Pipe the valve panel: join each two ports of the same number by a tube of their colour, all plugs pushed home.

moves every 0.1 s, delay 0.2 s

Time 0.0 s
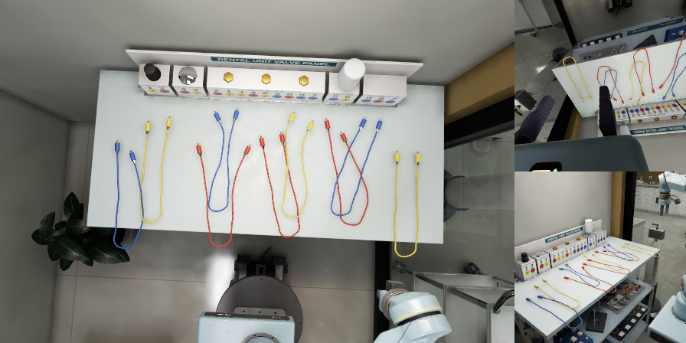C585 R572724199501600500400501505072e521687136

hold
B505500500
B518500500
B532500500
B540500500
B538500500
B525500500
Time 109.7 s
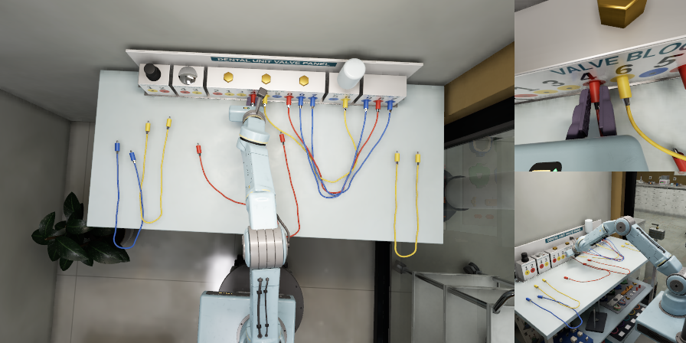C585 R498803335503564577600500496013e504729225

hold
R499500499500500500512
hold
hold
hold
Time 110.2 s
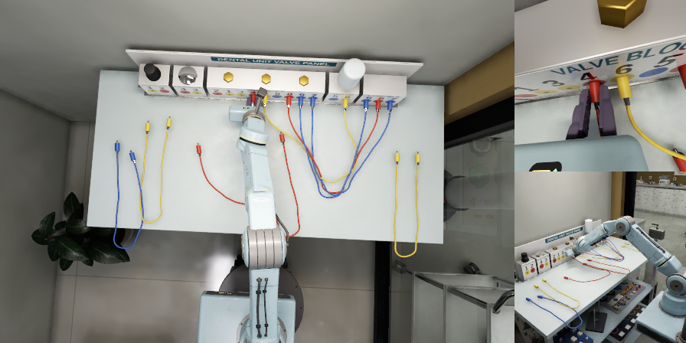C585 R498804335503564577600500495015e503729225

hold
hold
R499497499
R499494497
R499487493500499500500
R497483489500498500500
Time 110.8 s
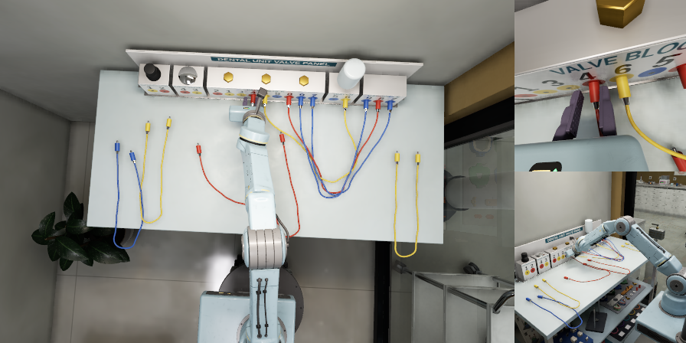C585 R498803334504564577600500495026e503729225

R491483482500495500500
R484487476500491500500
R474493470500486500500
R466499466500484500500e469480480
R462502464499484500500e470483480
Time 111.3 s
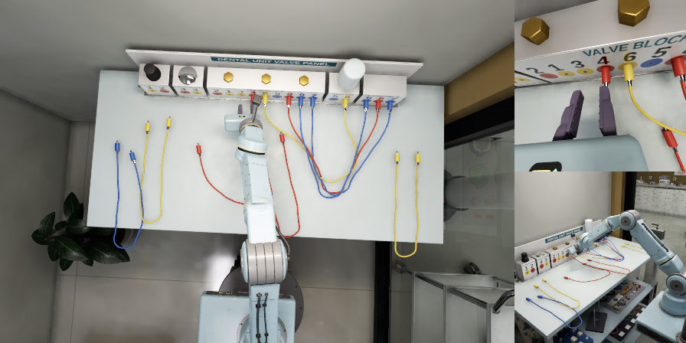C585 R493795325495564577600500506026e503720218

R463503463500486500500e472485480
R463504463500491500500e470487480
R464505466500496500500e467490479
R466506467499501500500e460493478
R470508470499505500500e456497478
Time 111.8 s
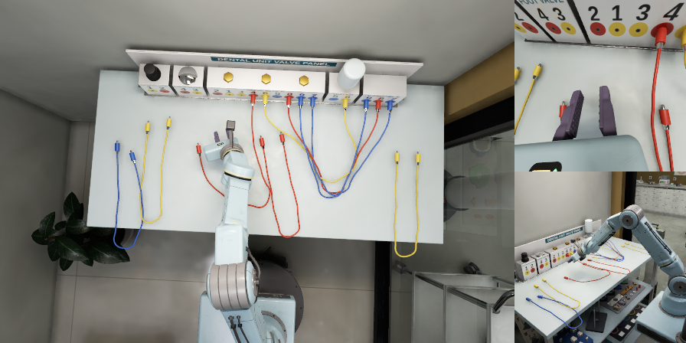C585 R473796306477564574596500529026e486711207

R474510474500506500500e457501480
R478512478500506500500
R484510484500504500500
R489509489
R495506495
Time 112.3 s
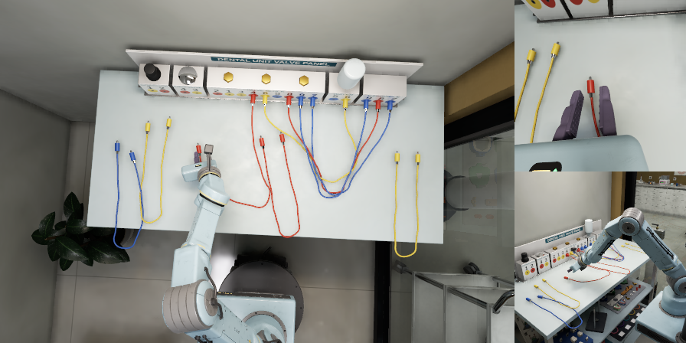C585 R458801291483564575598501522026e464710196

R498503499
hold
hold
hold
R499504504
R498508508500501500500
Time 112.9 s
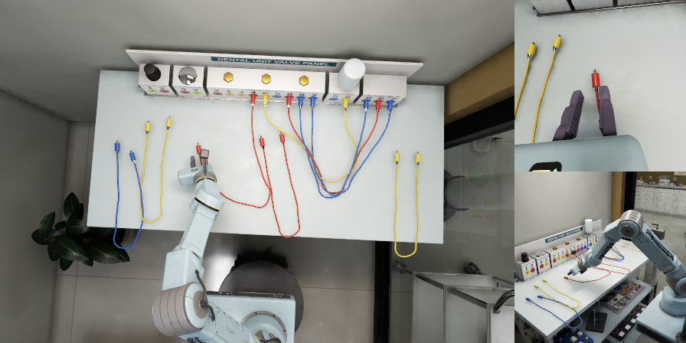C585 R456803289483564575598500521026e459711194

R497515512500502499500
R495518515500502499500e482522511
R495518513500502500500e483521510
R497515508e489516508
R500510503e494509505
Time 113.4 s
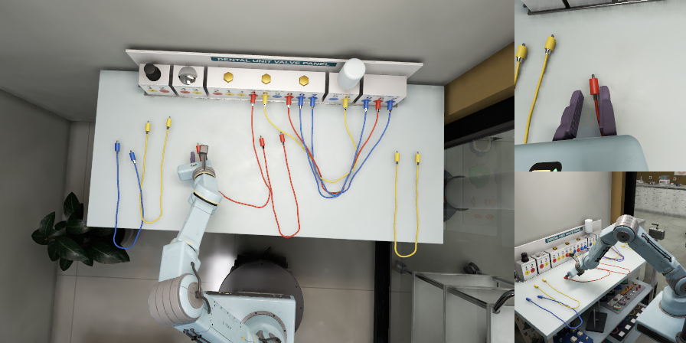C585 R454809294486564575598500519026e454718198

R499507501e496506503
hold
R499501500
R499500500500500500475
hold
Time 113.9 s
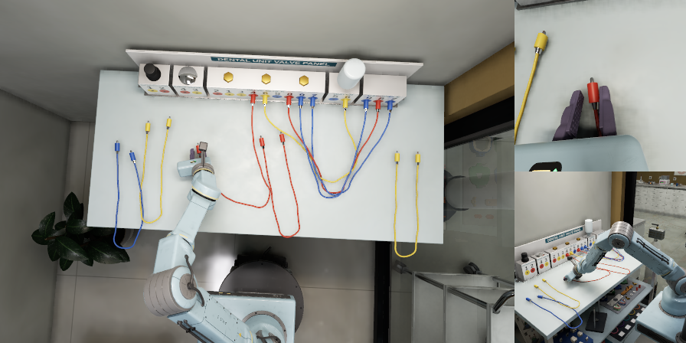C585 R453814296486564575598500518026e451723201

hold
hold
hold
hold
hold
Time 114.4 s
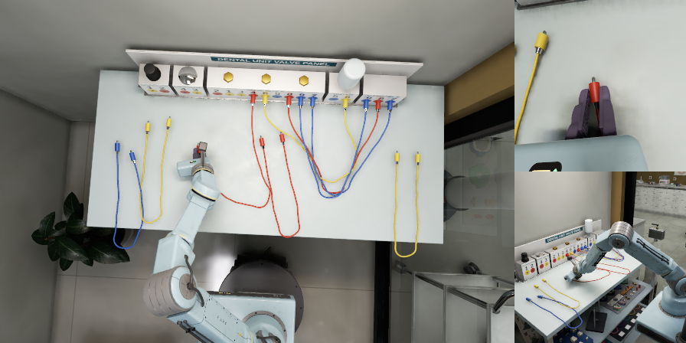C585 R453814296486564575598500518014e451723201

hold
R500497500
R500493501
R499484503500502500500
R498476506500503500500
R495471511500504500500e509487494
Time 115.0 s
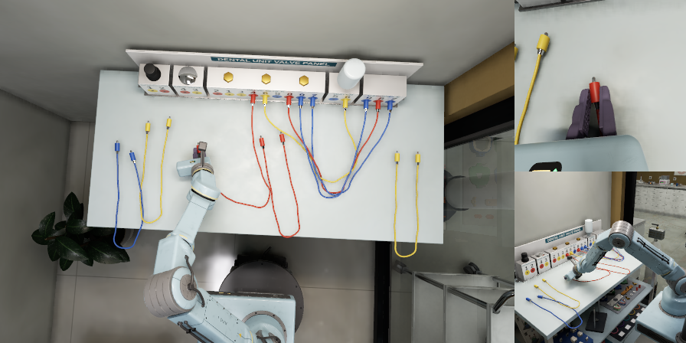C585 R453813296486564575598500518013e451722200

R494471518500505500500e511491499
R490479527499506500500e512500509
R487487535500507500500
R485495540501507500500
R483500542500506500500
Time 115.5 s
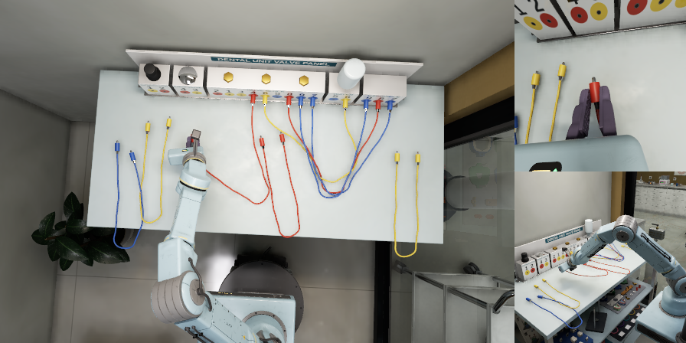C585 R450799304493565576600500509013e457717200

R487507539500506500500
R491511533500505501500
R494513525500503500500
R499512518500502500500
R499508511
